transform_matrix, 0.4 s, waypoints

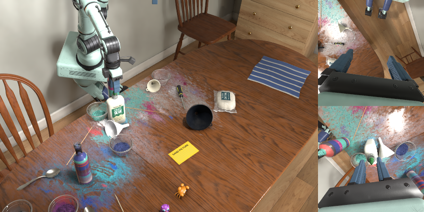R 110 -536 225, 0 0 -100, 47 -88 0, 32. L 296 -25 428, 0 0 -100, 0 100 0, 94. Camera 273 -1636 1137, 3 73 -68, 100 -2 2
right matrix: 0.883 0.469 -0.001 0.110 0.469 -0.883 0.002 -0.536 0.000 -0.003 -1.000 0.225; gripper: 0.032
left matrix: -1.000 0.000 0.000 0.296 0.000 1.000 -0.001 -0.025 0.000 -0.001 -1.000 0.428; gripper: 0.094

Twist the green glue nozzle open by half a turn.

right matrix: 0.883 0.469 -0.001 0.111 0.469 -0.883 0.002 -0.535 0.000 -0.003 -1.000 0.204; gripper: 0.024
